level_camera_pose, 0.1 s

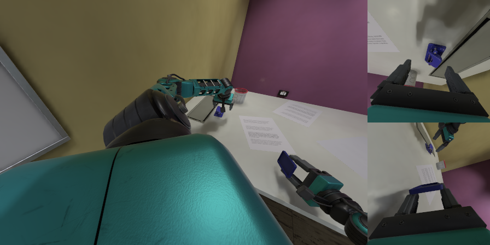R 391 410 273, -5 25 97, 16 -95 25, 54. L 243 406 694, 23 82 52, -92 0 40, 86. Camera 489, 0 61 79, 100 0 0
R598602318495525597516405525054 L561602423523582552408500540086

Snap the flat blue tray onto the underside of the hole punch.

R598602318495524597550416523044 L559604427525580555409500541086
